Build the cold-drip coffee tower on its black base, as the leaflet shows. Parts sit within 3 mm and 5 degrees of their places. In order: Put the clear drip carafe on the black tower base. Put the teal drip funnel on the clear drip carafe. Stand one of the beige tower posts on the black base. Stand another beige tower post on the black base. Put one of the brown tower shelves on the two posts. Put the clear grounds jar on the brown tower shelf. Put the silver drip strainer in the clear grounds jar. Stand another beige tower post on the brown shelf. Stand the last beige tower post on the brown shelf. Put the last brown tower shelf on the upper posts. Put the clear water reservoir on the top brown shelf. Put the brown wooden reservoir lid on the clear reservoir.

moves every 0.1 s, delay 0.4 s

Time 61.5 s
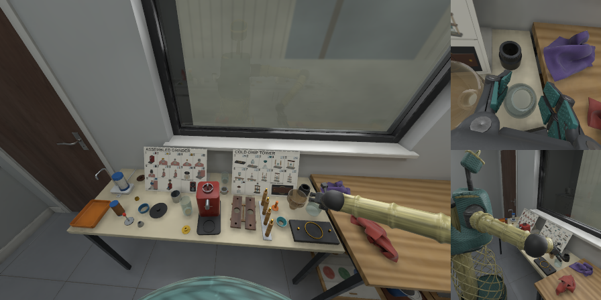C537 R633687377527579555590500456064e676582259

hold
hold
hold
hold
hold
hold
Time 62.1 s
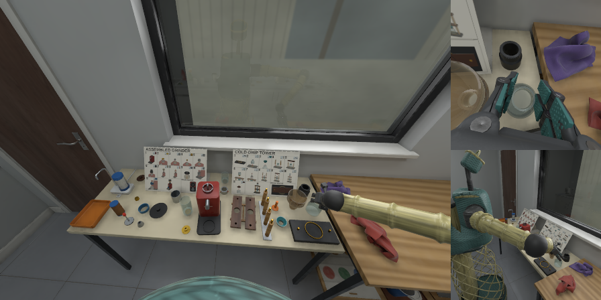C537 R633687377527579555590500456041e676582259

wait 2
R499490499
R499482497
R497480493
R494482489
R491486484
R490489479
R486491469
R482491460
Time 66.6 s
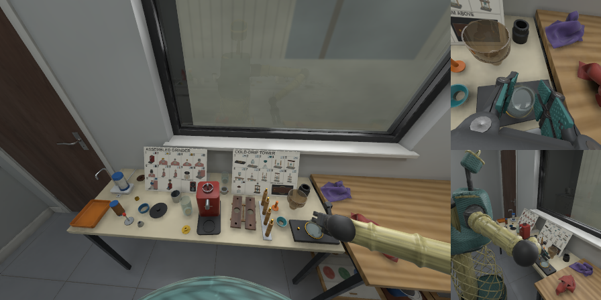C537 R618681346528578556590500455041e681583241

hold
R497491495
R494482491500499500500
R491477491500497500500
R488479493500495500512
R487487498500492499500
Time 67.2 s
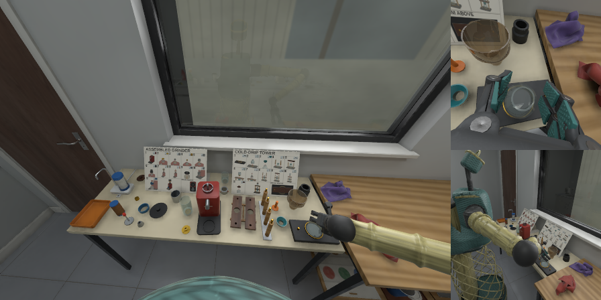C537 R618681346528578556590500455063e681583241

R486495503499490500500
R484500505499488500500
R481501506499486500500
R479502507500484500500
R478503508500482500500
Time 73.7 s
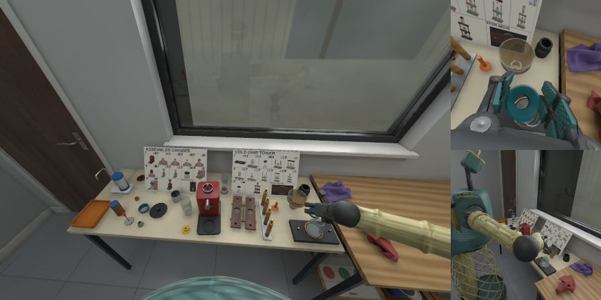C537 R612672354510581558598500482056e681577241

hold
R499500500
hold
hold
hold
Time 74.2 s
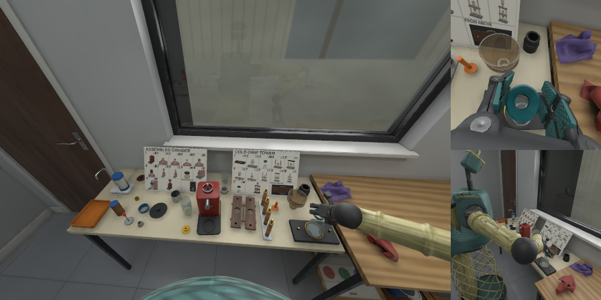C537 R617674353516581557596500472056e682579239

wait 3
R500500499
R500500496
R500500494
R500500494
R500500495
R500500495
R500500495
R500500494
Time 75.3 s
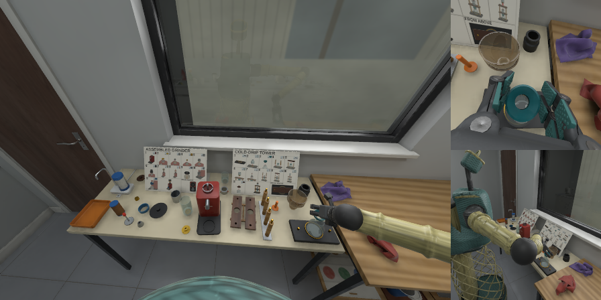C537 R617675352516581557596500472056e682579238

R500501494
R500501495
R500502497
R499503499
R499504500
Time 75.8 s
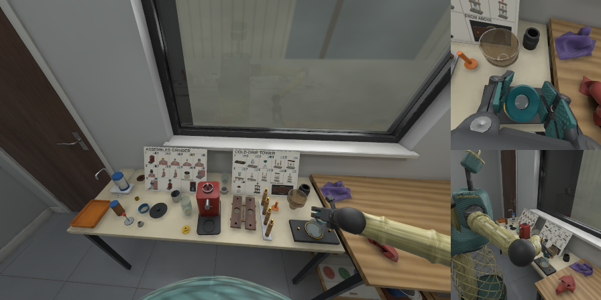C537 R618675349516581557596500472056e682579235

R499505500
R500506500
R500506500
R499505500
R499505500
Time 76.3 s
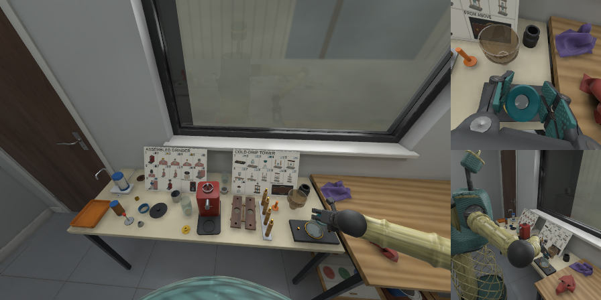C537 R618677347516581557596500472056e682580234

R499499500
hold
hold
R500500500
hold
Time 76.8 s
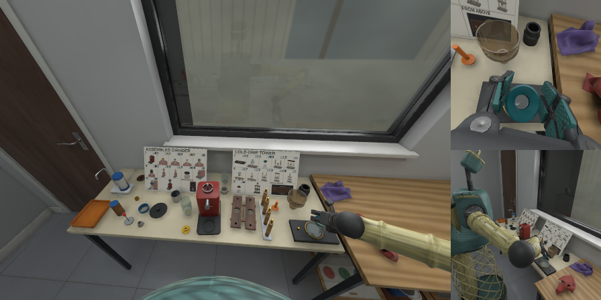C537 R618679347516581557596500472056e682581236

hold
R500499500500500500522
hold
hold
R499500500
hold
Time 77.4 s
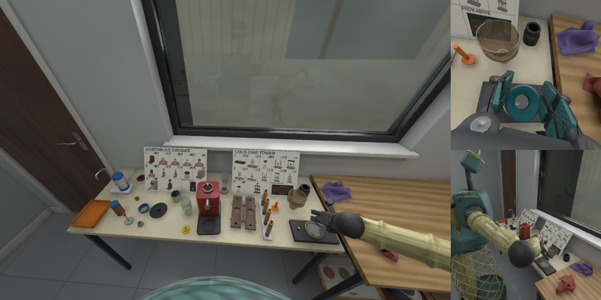C537 R618679347516581557596500472056e682581235

hold
R499498499
R498491496
R497483493
R492476491
R485474491500501499470
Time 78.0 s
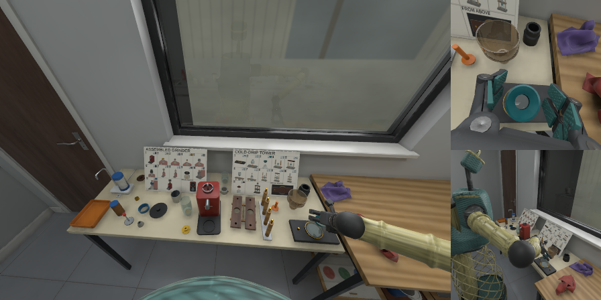C537 R618679347516581557596500472078e682581235

R472476497500502499500
R460481504500503500500
R453483508500504500500
R450483508500504499500e486495558
R450483507500504499500
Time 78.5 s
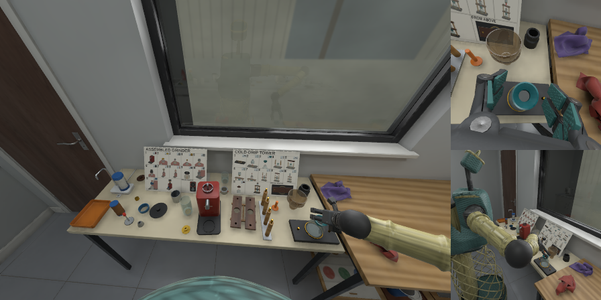C537 R614670344517581557596500471076e683578232

R450484506500504500500
R449487505500505500500
R448492501500505500500
R449500495500505500500
R452509489501505499500e465515557
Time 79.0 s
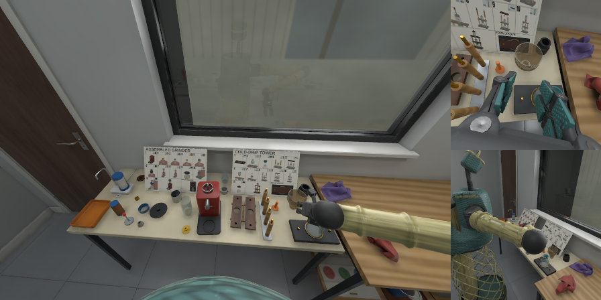C537 R590660347521580556594500465048e677574258

R460521482501505499500e468527548
R469531477500505500500
R476535474500504500500
R481534474501503500500
R487531481501502500500
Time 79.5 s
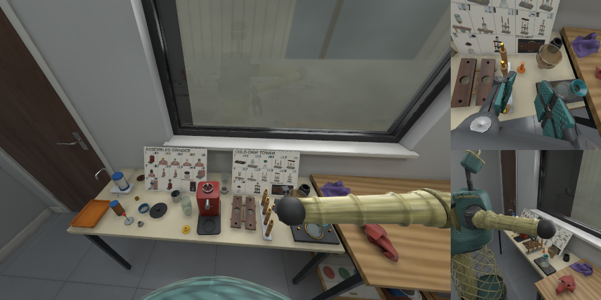C537 R561659345527580554590499456048e657579296

R493527490500502500500
R499519498
R501512503
R501506503
hold
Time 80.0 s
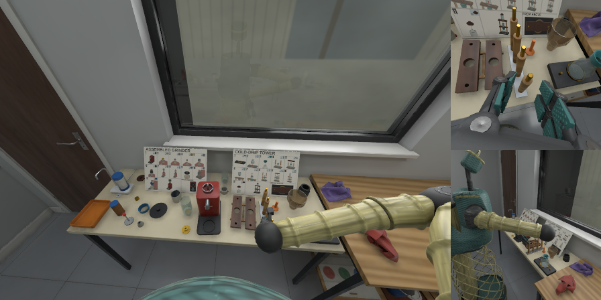C537 R551675333531579553587500450048e648593306

hold
R500499500
hold
hold
R503506506
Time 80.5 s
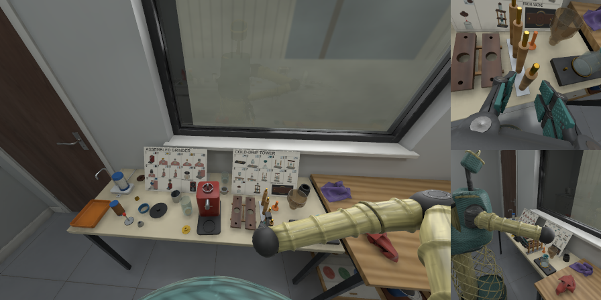C537 R551681333531579552586500449048e646597306

R507514511
R509519514
R509520514
R506516511
R504510507
R502504504
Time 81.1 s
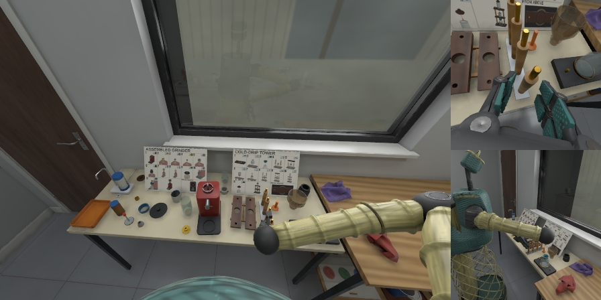C537 R553685337532579552586499449048e647598305

hold
hold
R499500500500500500463
hold
hold
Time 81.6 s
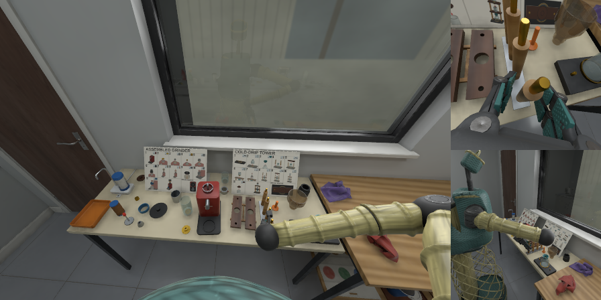C537 R556691341531579552586500449048e648600304

hold
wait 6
R500490499
R501479500
R508470501500499500500
R516465501
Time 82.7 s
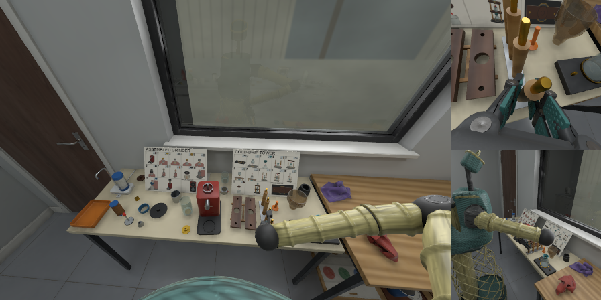C537 R556691341531579552586500449021e648600304

R526461502500498500500
R534461504500496500500
R539462504500496500500
R540464504500496500500
R542467504500496499500
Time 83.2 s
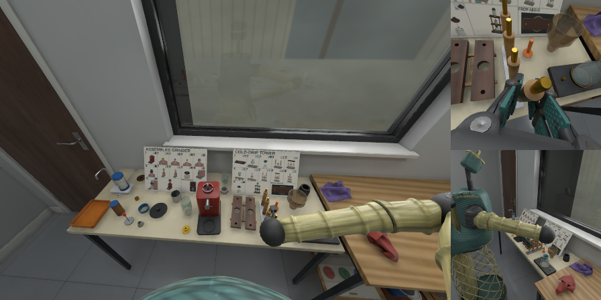C537 R559680341531579553587500450021e653591300

R544470505500496499500
R547474505500496500500
R548479505500497500500e523495435
R546485504500497500500e517500441
R541491504500497500500
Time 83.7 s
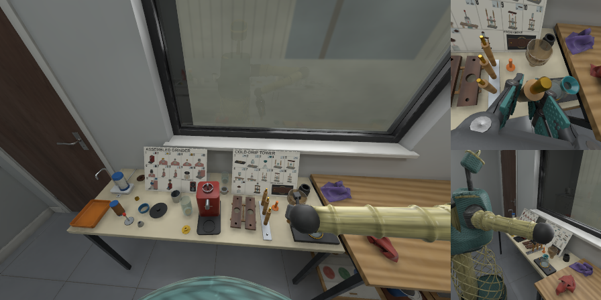C537 R580660343527579555590500457021e670573273

R533494504501498500500
R526497502501498499500
R526499503500498499500
R530502503500498500500
R539507504500497500500
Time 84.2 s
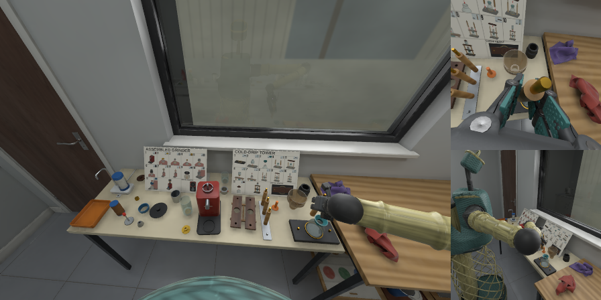C537 R604650346523579556593500463021e681569241

R545513504500496500500
R540524503500495500500
R529535503501495500500
R515544502501496499500
R504547500500497499500
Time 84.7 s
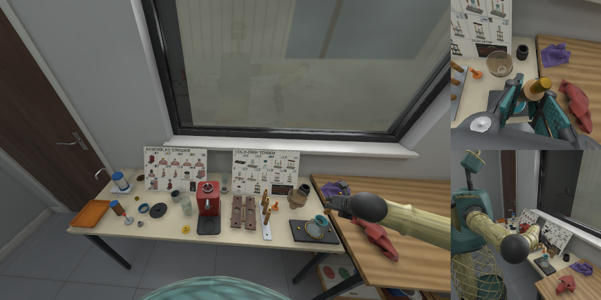C537 R622651347521579557594499467021e683571225

R499542499500497500500
R498534499
R498523499
R498514500
R498507500
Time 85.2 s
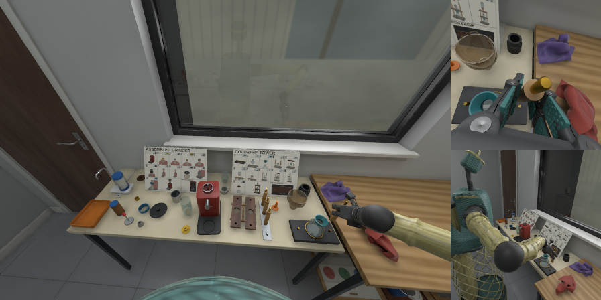C537 R636670348516579559597499474021e683576221

Re501504500
hold
hold
R500499500500499500500
hold
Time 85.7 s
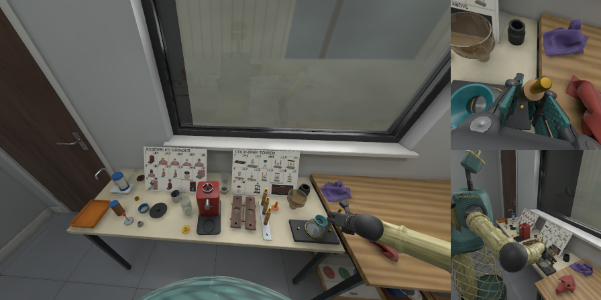C537 R635682348515579559597500476021e683579225

hold
hold
hold
hold
hold
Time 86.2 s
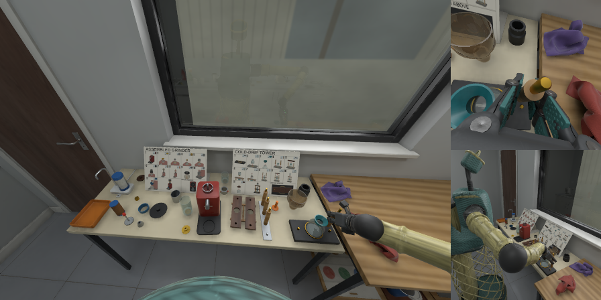C537 R635682348514579559597500477021e683580224

R500500498
R500500496
R501500495
R501501495
R501501495
R500501495
R500500495
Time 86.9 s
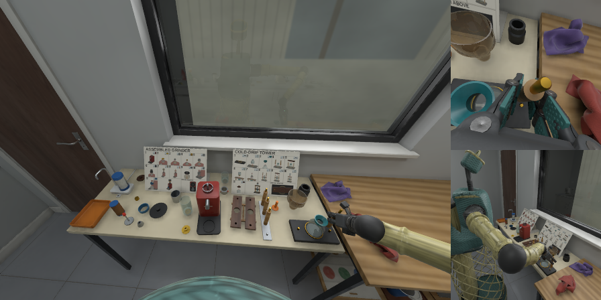C537 R636682347514579559597500477021e683580223

R501500494
R501500494
R501501495
R500502498
R500504500
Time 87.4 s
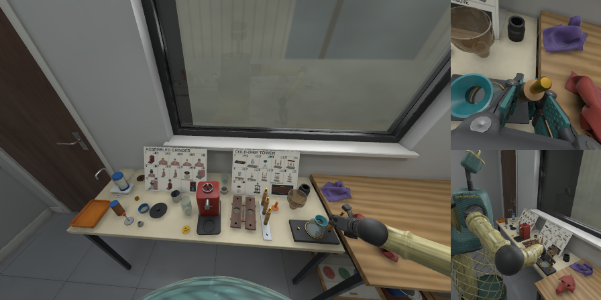C537 R636683344514579559597500477021e684581220

R500505501
R499505500
R499504500
R500505500
R500505500
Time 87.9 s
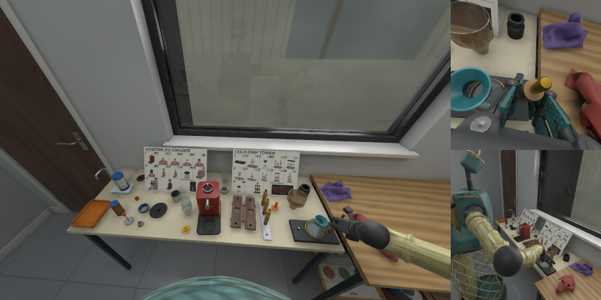C537 R637685343514579559597500477021e684581219

R499505500
R499505499
R500506500
R499499500
R500499500
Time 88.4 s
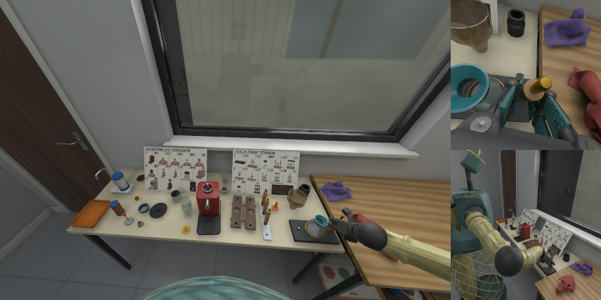C537 R637687343514579559597500477021e684582220

hold
hold
hold
hold
R500500500500500500521
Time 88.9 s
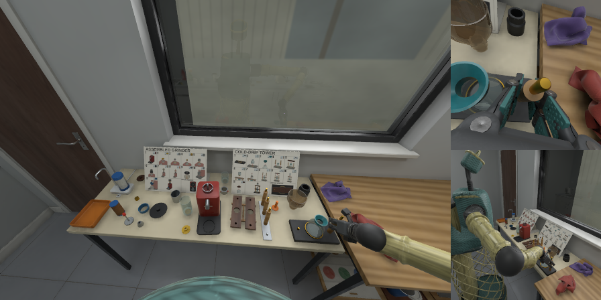C537 R637688343514579559597500477021e683582221

hold
hold
hold
hold
hold
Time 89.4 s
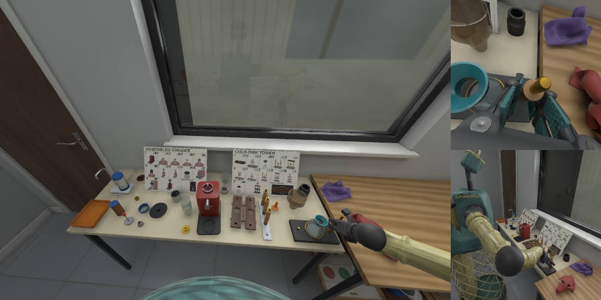C537 R637688343514579559597500477027e684582221

R497493492
R495486484
R494480477
R493478475
R488478479
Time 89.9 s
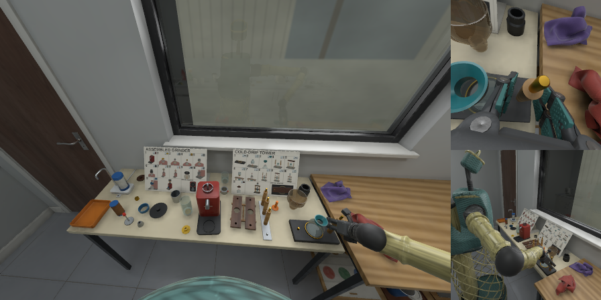C537 R637688342514579559597500477042e684582220

R483479485500499500506
R482483493
R482488499499499500500
R474489505499498500500
R464488508500497500500
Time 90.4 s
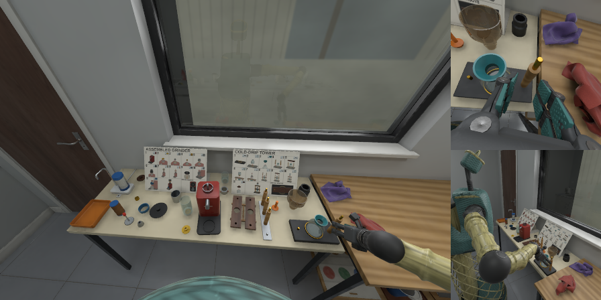C537 R632677331514579560597500477042e683582206

R454490509500496500500
R448493510500495500500
R446498511500496500500e497498558
R446502511500496500500e493502562
R446505510500496500500e490503564
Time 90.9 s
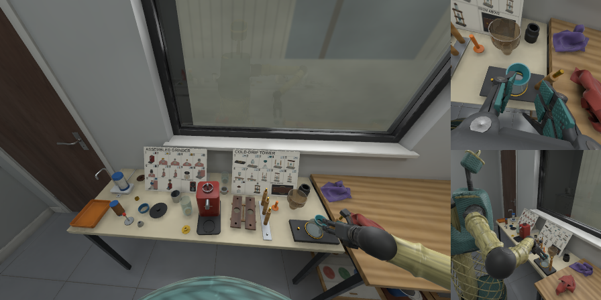C537 R617670332512579560598500481048e683580211

R447507510500496500500e486505565
R446508511500495500500e482508565
R447509510500495500500
R449509509500496500500
R452509510500496501500
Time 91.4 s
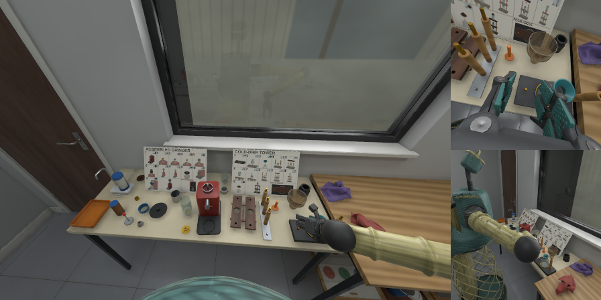C537 R589670338507579561599500488048e681578243

R461511510500497501500
R473512511500498500500
R485511509
R494509507
R499505504
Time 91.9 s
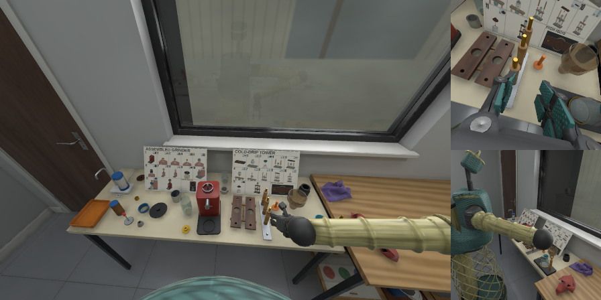C537 R562675344502579561600500496048e669583277

hold
hold
hold
R500508506
R500517512
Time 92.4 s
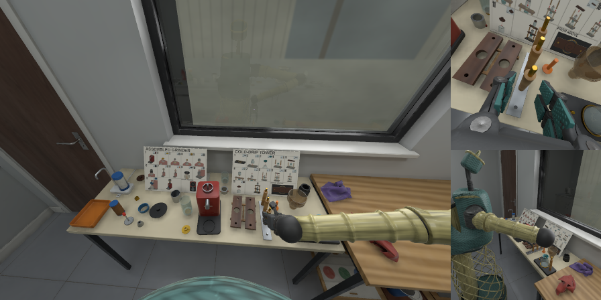C537 R556680348502579561600500497048e662587287

R500522516
R500522517
R499517513
R499511508
R500505504
hold
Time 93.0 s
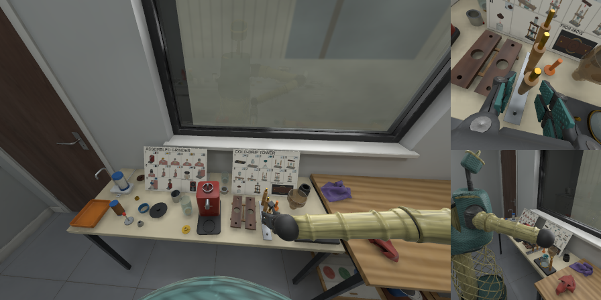C537 R556686352502579561600500497048e661590289

hold
hold
R500500500500500500463
hold
hold
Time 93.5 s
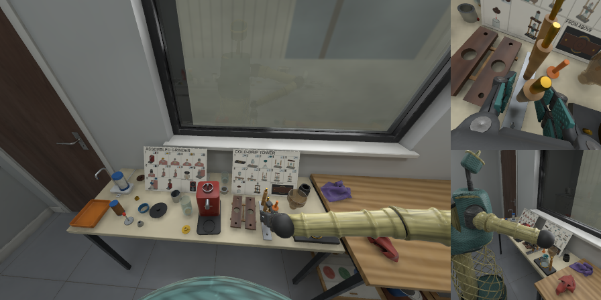C537 R556691356502579561600500497048e659593292

hold
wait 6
R499491500
R500482500
R503476500e507487492
R507476499e508487489
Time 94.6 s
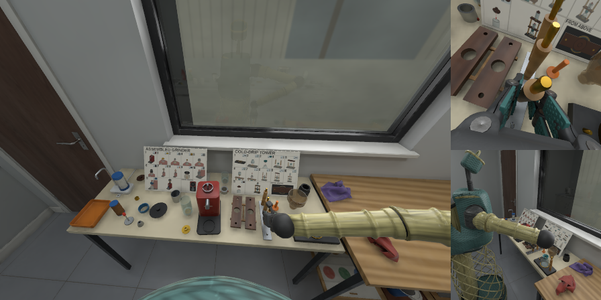C537 R556691356502579561600500497021e659593292

R512482498500501500500e509488487
R516488498500502500500e509490486
R523490498500503500500
R530491496500503500500
R531493495500503500500
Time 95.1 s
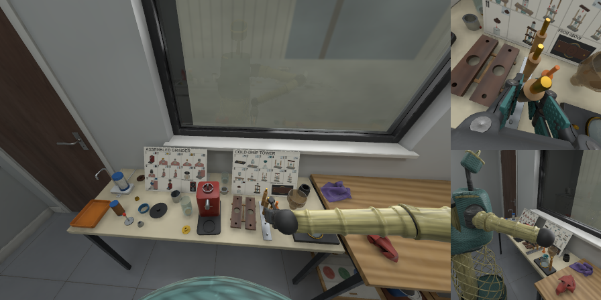C537 R558683356502579561600500497021e662588289

R528496496500503500500
R524498498500503500500
R525500497
R531501496500503499500
R537501495500504500500
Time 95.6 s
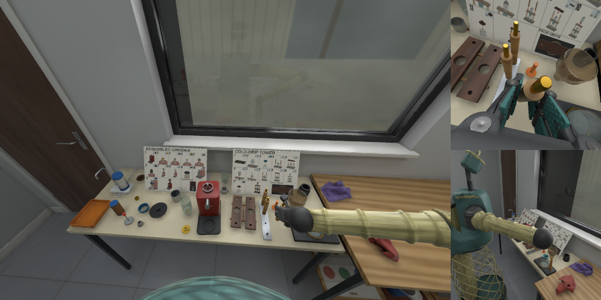C537 R571677354505579561600500493021e669582276

R534505495500503500500
R526509496500502500500
R514510498500502499500
R505509500
R500506500
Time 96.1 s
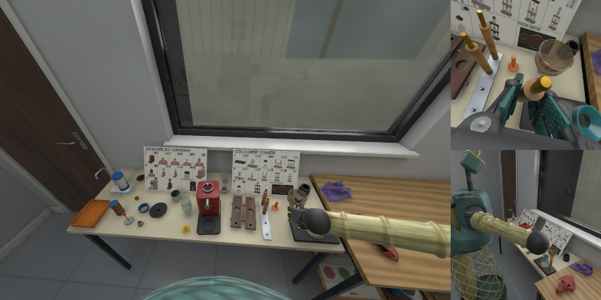C537 R588677352508579560599500487021e676580261

hold
hold
hold
hold
hold
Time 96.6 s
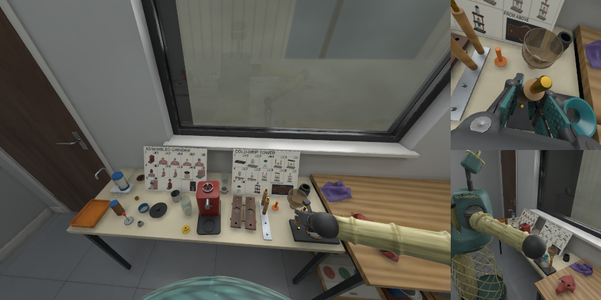C537 R595682351510579560599499485021e678582256

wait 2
R500499499
R501500497
R502500495
R502500495
R501500495
R501500495
